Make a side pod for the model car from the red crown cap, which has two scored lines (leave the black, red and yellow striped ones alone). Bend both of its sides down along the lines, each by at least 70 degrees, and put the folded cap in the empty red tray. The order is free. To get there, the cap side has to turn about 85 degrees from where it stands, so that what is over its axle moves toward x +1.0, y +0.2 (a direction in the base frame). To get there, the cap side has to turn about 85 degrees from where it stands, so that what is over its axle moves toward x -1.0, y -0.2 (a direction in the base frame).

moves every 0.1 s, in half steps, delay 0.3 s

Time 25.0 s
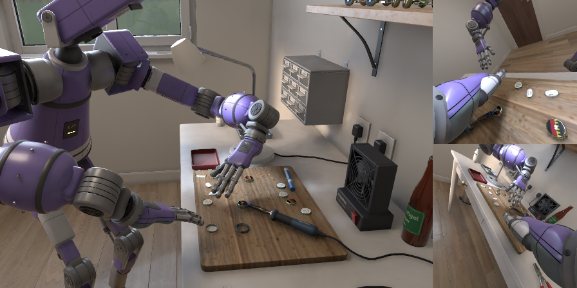C523 R469622400504600504573495568029t555604574i527644597m504653602r483645598e381555386 L517624462496600495557507582029t556397575i526359600m505347602r482355597e492585540

hold
hold
R506494505489498510500 L498510495496502503500
R513486511479496521500 L497522492493504505500
R519480516473494525500e559446520 L496526489491504505500
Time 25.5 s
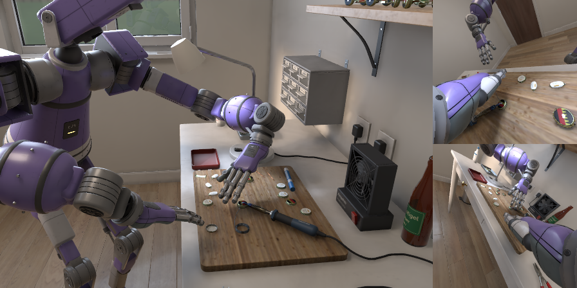C523 R469622400503600503573496568029t555604574i527644597m504653602r483645598e381555386 L519624461497600495557506582029t556397575i526359600m505347602r482355597e492585537

R519480516473494525500e563446526 L497524488491504505500
R519480516473494525500 L495524487493506505500
R520482518472494526500 L496524489492506507500
R523484522472494526500 L496526489492504507500
R525484523473492525500 L499526488491504505500
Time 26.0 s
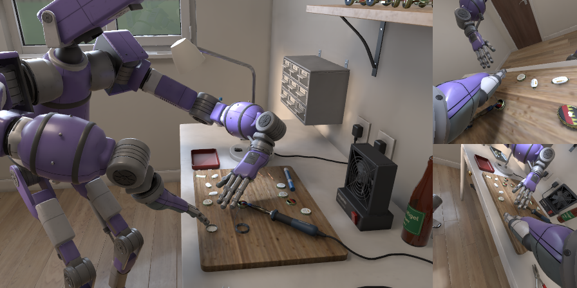C523 R472617402483597481567525570029t555604574i527644597m504653602r483645598e396543392 L518630458492599489560514579029t556397575i526359600m505347602r482355597e490587533

R525484523475492524500 L497524488491504505500
R524488525476494522500 L497522488493504505500
R519508520484496515500 L494518488
R513528515493498505500e526528519 L495514491
R505530507e511526505 L493514492
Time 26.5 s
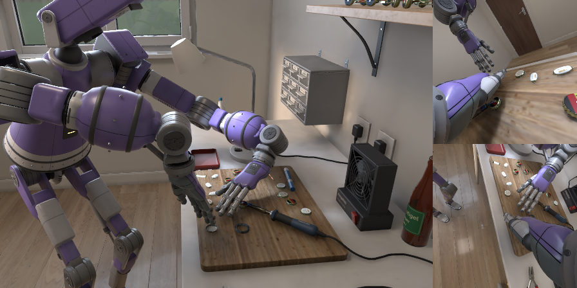C523 R478613407464583458554556563029t555604574i527644597m504653602r483645598e414538405 L516637454485597482562523575029t556397575i526359600m505347602r482355597e488589528

R501520503 L493514492
R502510501 L495510496
R500508500 L495506496
Rm500499501
R498504499m500499502
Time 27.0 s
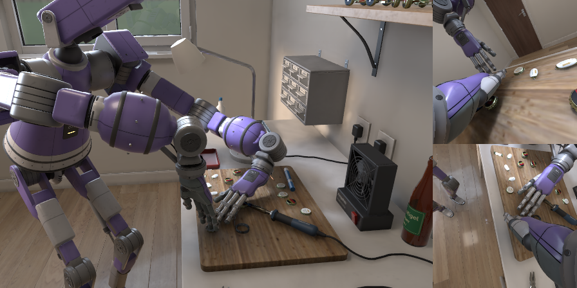C523 R479618409463581455552559562029t555604574i527644597m504653602r483645598e418542408 L515640452485597482562524575029t556397575i526359600m505347602r482355597e487591526

hold
Li501497496
Rm500500501
Li500500499
Rm500500499
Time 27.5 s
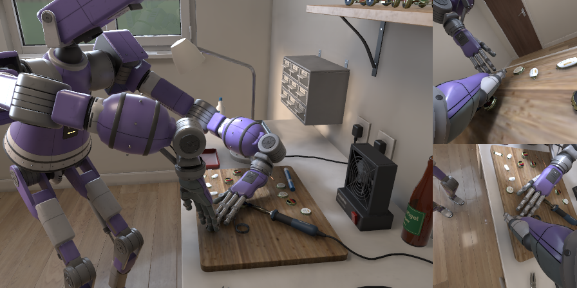C523 R479619409463581455552558562030t555604574i527644597m504653602r483645598e417543408 L514641452485597482562524575029t556397575i526359600m505347602r482355597e487591526

Rm500500499 Li500501500
Rm500501499 Li500497497
Rm500499501 Li500497496
L502502501500500500500i500496495
Rm500499500 L500502500
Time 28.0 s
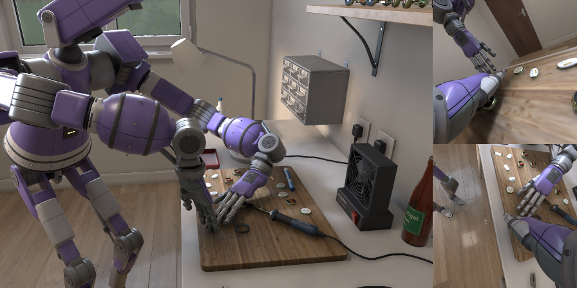C523 R479619409463581455552558562030t555604574i527644597m504654601r483645598e417543408 L514640452485597482562524575028t556397575i526360601m505347602r482355597e487591526

R500502500m500499502 Li500498497
Rm500498502 Li501497496
hold
Rm500498502
hold
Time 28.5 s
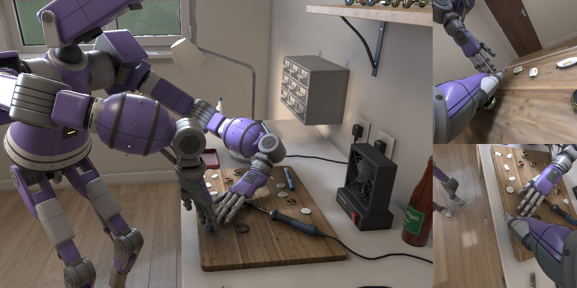C523 R479619409463581455552558562030t555604574i527644597m504654601r483645598e417543408 L515641452485597482562524575029t556397575i526359600m505347602r482355597e487591526

Li500497496
hold
Li500498497
hold
hold
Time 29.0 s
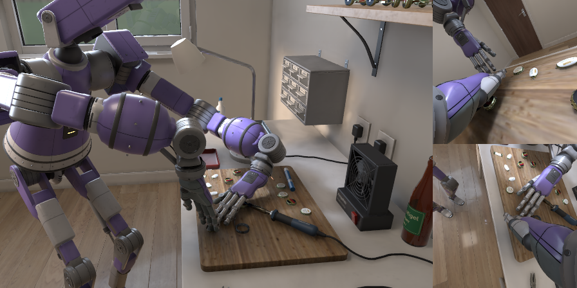C523 R479619409463582455552558562030t555604574i527644597m504653602r483645598e417543408 L515641452485597482562524575029t556397575i527358599m505347602r482355597e487591526

R500504500496500503500 Li500497496
R500506500496500505500 L500502500
R498508499495500506500 L501504498
R498510499494500508500m500498502 L499506497
R500512500493500510500
R500514500493500510500 L499504497
Rm499497503
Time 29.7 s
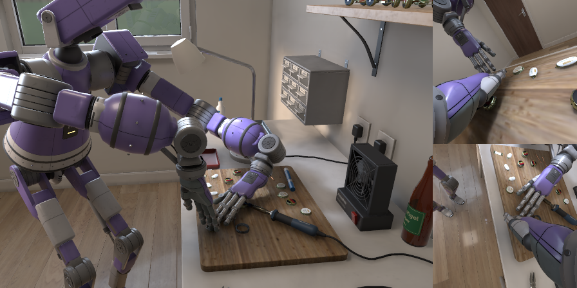C523 R480618409462580454552560561030t555604574i527644597m505654601r483645598e418543409 L514641452485597481562524575029t556397575i526358599m505346602r482355597e487591525

hold
Li501498498
Rm498497504
R496516498491500509500 Li500498497
R496516498490500511500 L499504497503502499500i500498497
R496518498489500513500 L497502496504502500500i500500499
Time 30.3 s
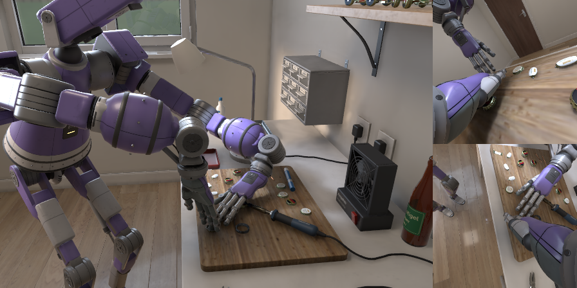C523 R480618409462580454552560562030t555604574i527644597m505653601r483645598e419543409 L514641452484597481562525575030t556397575i527356597m505346602r482355597e487591525

R498522499489500513500m497497504 L495500496506502501500i500501501m500501500
R496524498489500515500 L496500494509502500500
R496526500486500515500 L496502494
R496528500486500515500m496495505 L496504494507502499500
Rm496494506 L496506494
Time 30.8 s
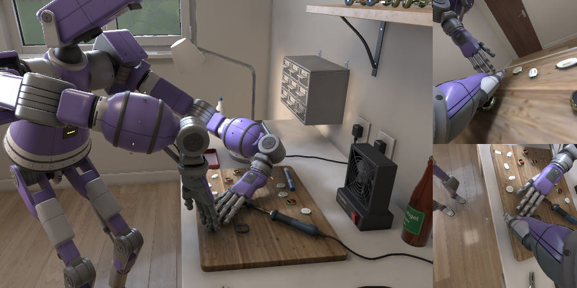C523 R480618409462580453551560561030t555604574i527644597m506654602r483645598e419543410 L514641452484597483562524575030t556397575i527356596m503348603r482355597e487590524

R496530498488500516500 Lm502498499
Rm495498502
Rm495497502
Rm494498502 Lm502498498
R494530499485500517500 L495506491505502498500m503498498
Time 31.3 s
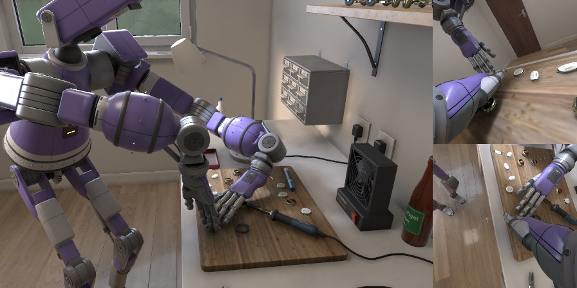C523 R480618410462579453551561561029t555604574i527644597m506653603r483645598e420543410 L514640452483597485562523575029t556397575i527356597m503348603r482355597e488590524

R496532500484500519500m494497503 L494506490m503498497
L494506490506504496500m503497497
R497534501484502519500m494498502 L493508488509504495500m502496496
R496536500483502521500m494498502 Lm502496495
R496538500m493498502 L491508487m501496494
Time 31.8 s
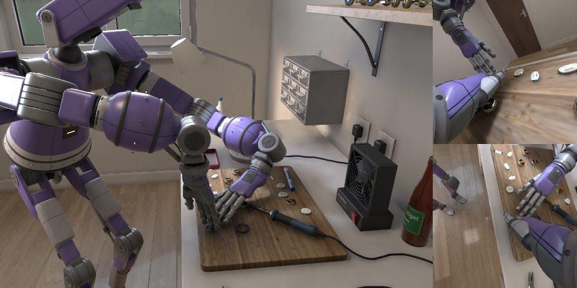C523 R481618410462579453550561561029t555604574i527644597m506652603r483645598e420543410 L514640452483598485562522575029t556397575i527356597m504349605r482355597e487590524

R495538497482500520500m493499501 L492510485506504496500
Lm500494492
Lm500493491
R493540497483502521500m492500500 Lm500493490
Rm492501499 Lm500493489
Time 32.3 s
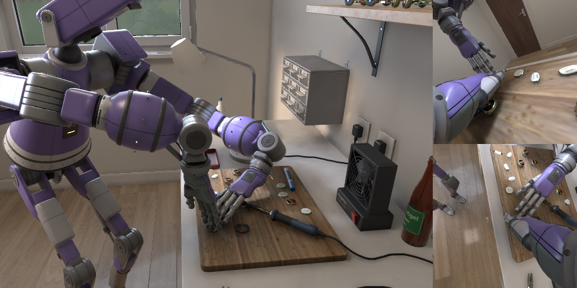C523 R481617410462579452550562561028t555604574i527644597m506651605r483645598e421543411 L513639452484598485562522575028t556397575i527356597m505350607r482355597e488590524

R495538497 Lm500493488
Rm492502498 L492510485m499492488
R496538500484502519500m491503496 L491508482m499493488
R496538500m491504495 L491508482508502497500m499494491
Rm491504495 Lm499492490
R496534500485500517500m493503496 L497506488
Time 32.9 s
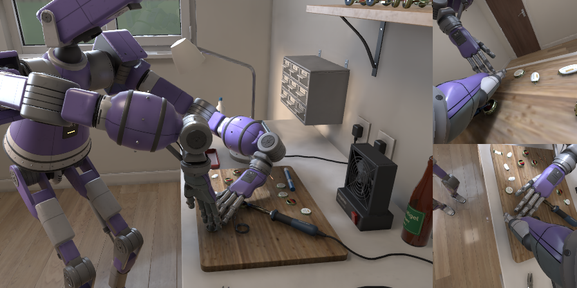C523 R481617410462579452550561561028t555604574i527644597m505650606r483645598e421544411 L513639452483598486562522575028t556397575i527356597m505350603r482355597e488590524

Rm496499501 Lm498497496
Rm499498502 L503504499
Rm502498503 L501506498503500499500m498498499r503503503
Rm504497504 Lm498499500r504503504
R496526500m505497505 Lm498500501
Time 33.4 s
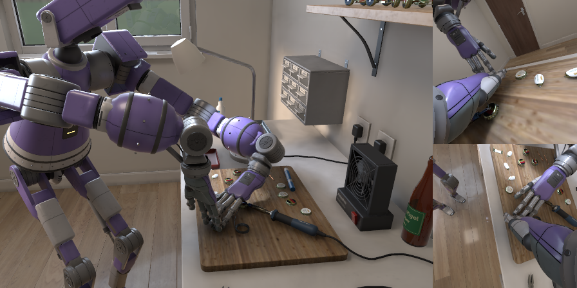C523 R481619411462579452550562560032t555604574i527644597m495658596r483645598e421544411 L512640450484598488563519576032t556397575i527356597m505343594r480353595e487590523

Rm506496506 Lm498500501r504503504
R496526500489500519500m507495507 Lm498500502r504504504
Rm507494508 Lm498501502r505504504
Rm507493509 Lm498500501r505504504
Rm505493510 Lm498502503r505504505
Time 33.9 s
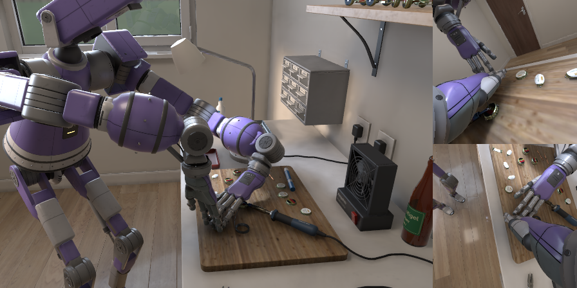C523 R482618411461578452551562560032t555604574i527644597m498659595r483645598e421544412 L512639450484598487562520576032t556397575i527356597m505342596r481354596e487590523

Rm506492511 Lm498503504
Rm506491512 Lr505504505
Rm506489513 Lm496502503
Rm506489512 L503508499m495503504
Rm505489513 Lr502504504
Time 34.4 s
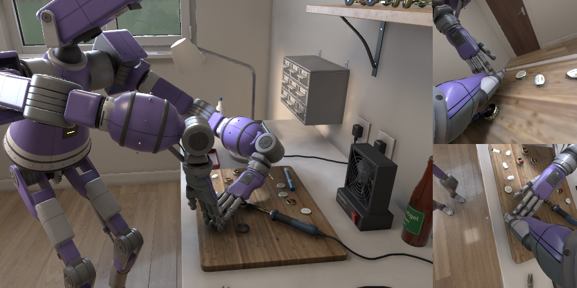C523 R482618411461579452551562560032t555604574i527644597m503658596r483645598e422544412 L512639450484598487563520575031t556397575i527356597m507344599r484355597e487590523

Rm504488513 Lm494503503r501504504
Rm503487513 Lm494503503r500503504
Ri498500500m503487514 Lm494502502r500503504
Rm503485515 Lm493504503
Lm494504503r500502503
Rm502484515 Lm494504503
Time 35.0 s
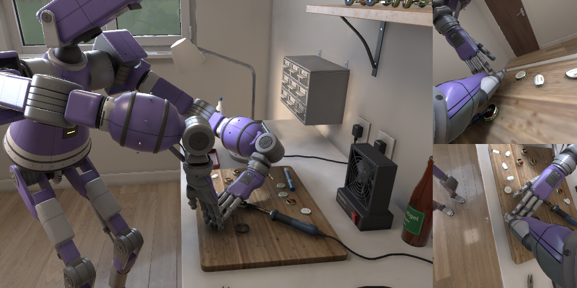C523 R482618411461579453551562560031t555604574i528643597m505657598r483645598e422544412 L512639450484598487563520575030t556397575i527356597m506346601r484355598e487590523

Rm502484516 Lm494504504
Lm494504504
Lr501503503
Rm502484516 Lm494504505
Ri499501499m502483516 Lr501502502
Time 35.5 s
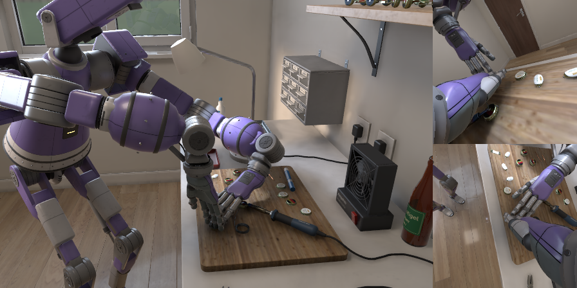C523 R482618411461579453551561560030t555604574i527643597m505655599r483645598e422544412 L511639450484598487563521575029t556397575i527356597m505348602r482355598e487590523

Rm502482517 Lm494503504
Lm494502502r501503502
Rm502482517
Lm495502501
Rm502482517 Lm495502502r502504504
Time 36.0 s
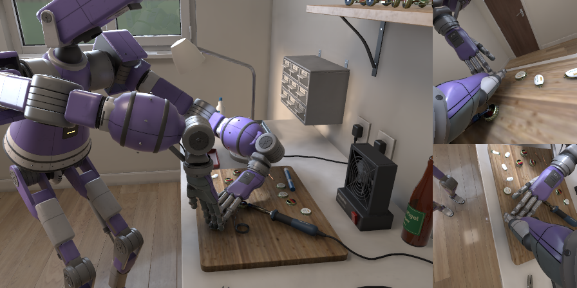C523 R482618411461579453551561560030t555604574i526644597m505655600r483645598e422544412 L511639450484598487563520575030t556397575i527356597m504347603r482355598e487590523

Rm502481517 Lm495502502r502504504
Lr502504504
hold
Ri500500499
R486530493m501481517 Lr501503503
hold
L509506504r501502503
Ri500500501m502481517 L517502515m496502502
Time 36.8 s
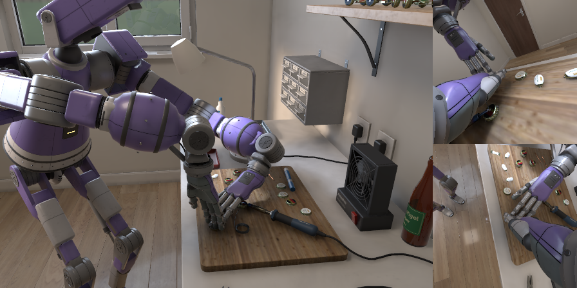C523 R483618412461579453551561561030t555604574i526643597m504654602r483645598e422544412 L511639450484598487563520575030t556397575i527356597m504347602r482356597e487590523

R488526492486498515500 L523496522505498498500m496502502r502502503
R488518492489498513500 L528492525506498496500r502503504
R487508489491498509500 L529480523508498493500r500499499
R489500490493500505500 L531468524513500486500m499502502r499498498
R493490492494500504500m501489509 L533458524518504482500m503499499
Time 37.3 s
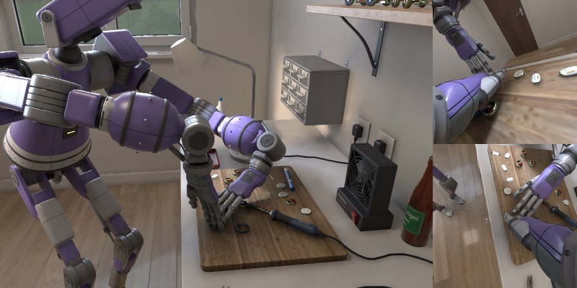C523 R483618412462580453552560561029t555604574i526644597m504652603r483645598e421544411 L514638453485598488564518575030t556397575i527356597m503346601r484357600e488589524

R495478493 L533456524518504482500m504498498r499498498
R497468496m500506495 L531458524518504482500
R498464499m499514487 L531456524518504482500
R502474501499508497500m499515486 L529456523518506482500m501500500
R509492504502522492500m499510491 L527456522518506482500
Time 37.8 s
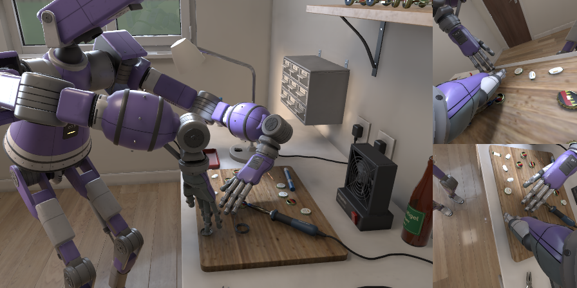C523 R481614410462579452551561560021t555604574i526643597m506637617r483645598e419541409 L524628460501600503567497574030t556397575i527356597m503347602r483355597e493581527

R515502510502532486500m499505495 L520466514514504485500
R516504512501534483500 L510484507
R515504511501534483500
R515504510503534484500e492488494
R515504510503534484500
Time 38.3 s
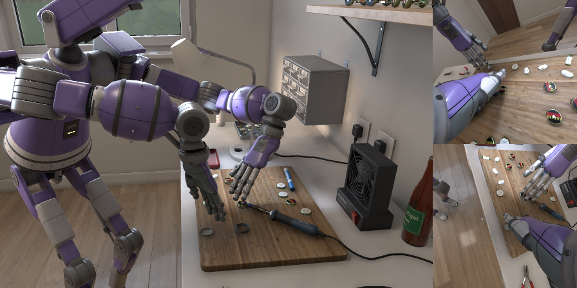C523 R483611412461582459565556551029t555604574i526643597m505653603r483645598e417539408 L530619465515598515568479570030t556397575i527356597m504347602r483355597e495575527

R515504511501532485500
R515506511501532485500
R515504511501532483500
R513504511501532483500
R513504511501534483500e493502492
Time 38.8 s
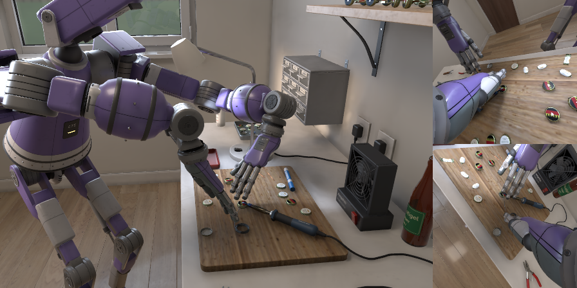C523 R488612415463589474587543525029t555604574i526643597m504653602r483645598e416536407 L530619465515598515568479570030t556397575i527356597m504347602r483355597e495574527

R515504511503534484500
R515506511503534484500
R514504513501534483500
R514504513501532483500e499506497
R514504513501534483500e501510498
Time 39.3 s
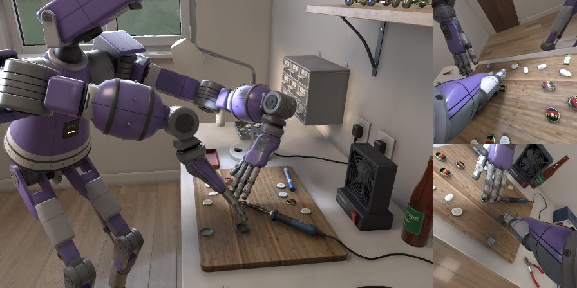C523 R491613418470594485595530500029t555604574i526643597m504653602r483645598e414536406 L530619465515598515568479570030t556397575i527356597m504347602r483355597e495574527

R512506512503534484500e505506503
R512504512501534483500e506500505 Le502494505
R512506512501534483500e507508503
R514506513501534483500e506522501 Le502494501
R515504511503534484500e511522505
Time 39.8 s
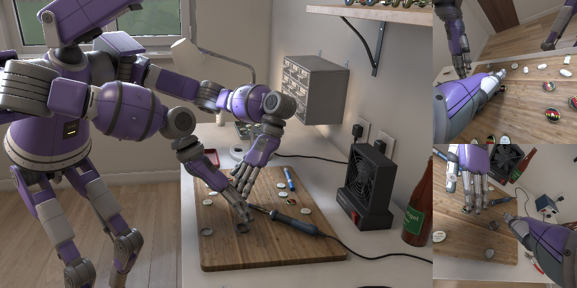C523 R496615422483598495593514467029t555604574i526643597m504653602r483645598e415536406 L530619465515598515568479570030t556397575i527356597m504347602r483355597e495574527

R514506513503534484500e510518507 L500502500
R514504513501534483500e514508513
R508504511502524487500e514504513
R505502504e505504504
R502502501500502500500
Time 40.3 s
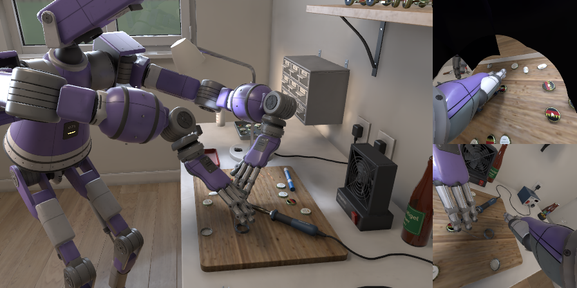C523 R500616426498600500580502440029t555604574i526643597m504653602r483645598e418541408 L530619465515598515568479570030t556397575i527356597m504347602r483355597e496574527

hold
R500498500
hold
Rt501500500
Rt513490506i498495506m500490509r500498502
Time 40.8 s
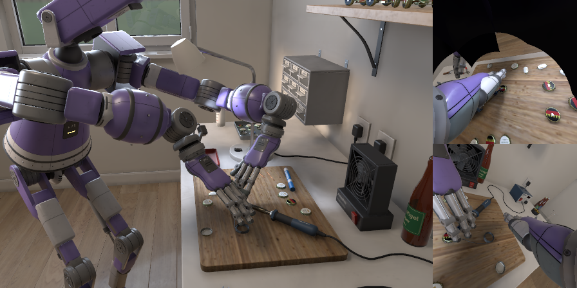C523 R500616427500600500577500436029t555604574i526643597m504653602r483645598e418541409 L530619465515598515568479570030t556397575i527356597m504347602r483355597e496573527

Rt523464522i494483516m499451524r501475518
Rt512435540i491476520m500407506r504424517
Rt475414544i491469520m502406467r507402481
Rt445417529i495477512m503442450r506426451
Rt450449512m502482464r504470455
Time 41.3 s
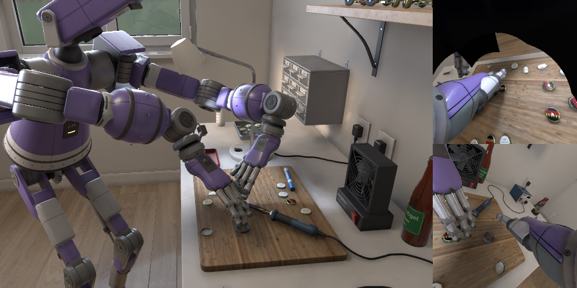C523 R500616427500600500577500436028t577573595i521629611m503602625r484614617e418541409 L530619465515598515568479570030t556397575i527356597m504347602r483355597e496573527

Rt471471498
Rt490488497m500499497r500499494
Rt492494498r500500496
Rm500500499
hold
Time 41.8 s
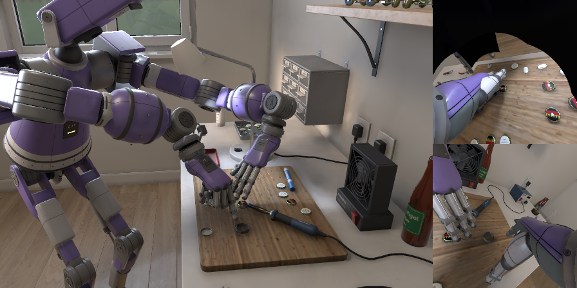C523 R500616427500600500577500436069t520489623i516602625m506544575r490540568e418541409 L530619465515598515568479570030t556397575i527356597m504347602r483355597e496573527

hold
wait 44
R496506498t500507502i500498501
R493512497t500513502i500492501
R492514494500502500500t500515500i499488501
R494514495t499512497i499488497
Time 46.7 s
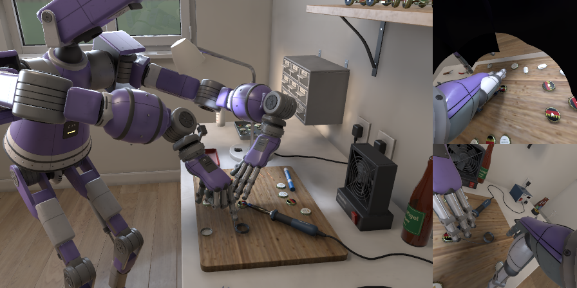C523 R500616426500600500577500436069t515489623i516603625m506544574r490540566e418541409 L530619465515598515568479570030t556397575i527356597m504347602r483355597e496573527

R491514496t500509491i500490491
R491514496t500512484i500489485
R492514494t501509485i501490485
R493514497t500504491i500497492
R493514497500502500500t500504496i501497496
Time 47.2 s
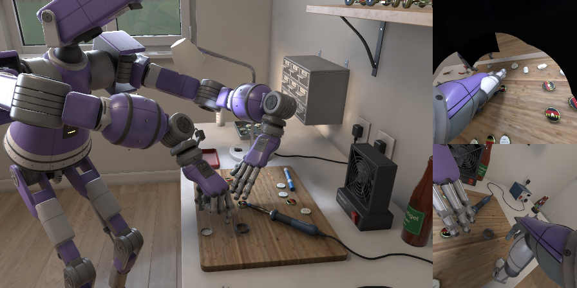C523 R498620425500600500576500435038t516510616i515583617m506544574r490540566e417543407 L530619465515598515568479570030t556397575i527356597m504347602r483355597e496573527

R493514497t500501500i500499499
R491514496t500504500i501496498m500500498r500500498
R492514494t500501500i500499500m500499500r500501500
R494514495t500503499i500497500m500500499r500500499
R493514497t500500499i500500501m500500501r500500501
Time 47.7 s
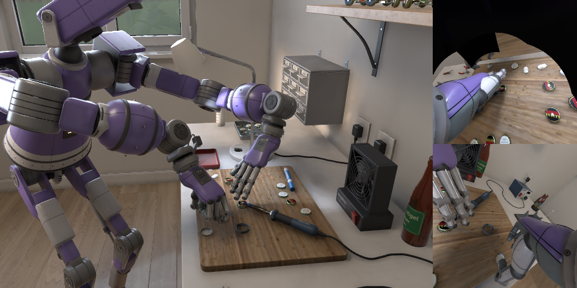C523 R496624424500600500576500435028t516517607i516576607m506544574r490540566e416545406 L530619465515598515568479570030t556397575i527356597m504347602r483355597e496573527

R493514497
R493512497500502500500i500501500e500498500
R495508497e500498500
hold
hold
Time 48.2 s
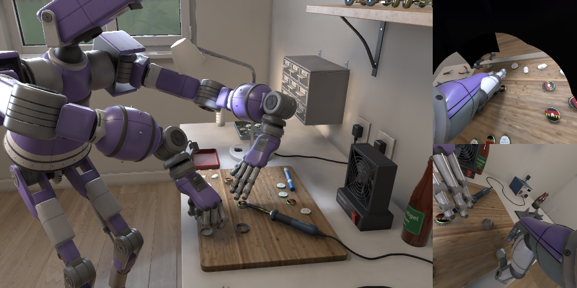C523 R494628423500600500575500434026t516519606i516575608m506543574r490540566e415547405 L530619465515598515568479570030t556397575i527356597m504347602r483355597e496573527

hold
R500510500
R500518500e497524496
R500522500e495532496
R501520498e498526499
R500516500
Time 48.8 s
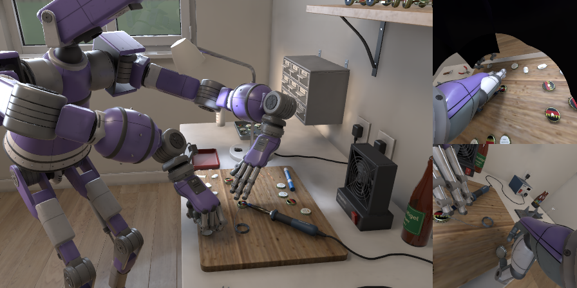C523 R494629423500600500575500434026t516518606i516576608m506544574r490540566e415549405 L530619465515598515568479570030t556397575i527356597m504347602r483355597e496574527

R499512502
R500506500
R500506500
hold
R500504500t501500500
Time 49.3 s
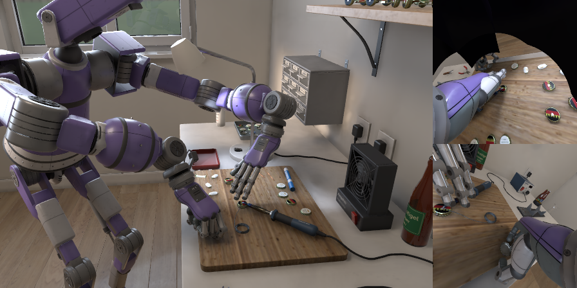C523 R494633423500600500575500434026t516518606i516575607m506544574r490540566e415553405 L530619465515598515568479570030t556397575i527356597m504347602r483355597e496573527

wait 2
Rt500504500i500496501
hold
Ri500496501
Rt501502500i501495500
hold
Rt500501500i500496500
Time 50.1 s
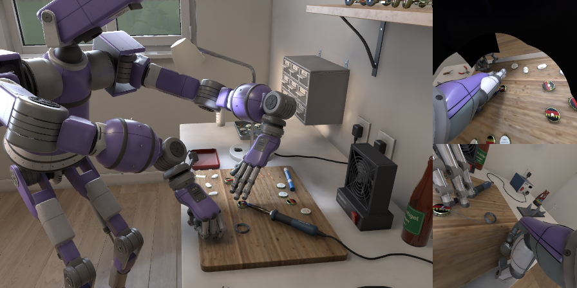C523 R494633422500600500575500434021t516522606i517572607m506544574r490540566e415553405 L530619465515598515568479570030t556397575i527356597m504347602r483355597e496573527

Rt500503501i500496501
Ri500496501
Rt500499500i500500501
Rt500502499i500498499m500500499r500500499
Rt501504498i501496498m500500497r500500497
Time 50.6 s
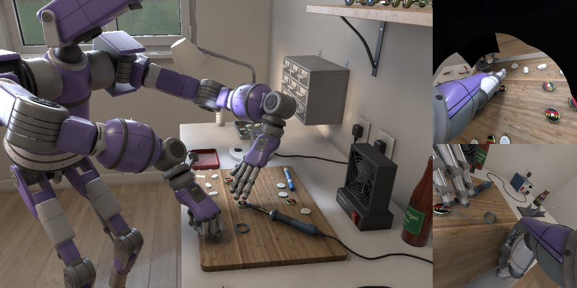C523 R494633423500600500575500434017t517524606i517567607m506544574r490540566e415553405 L530619465515598515568479570030t556397575i527356597m504347602r483355597e496573527

Rt501506498i501495498
Rt501506498i501494498m500500497r500500497
Rt500503499i500496499m500500497r500500497
Rt500502500m500500497
Rm500500497r500501497
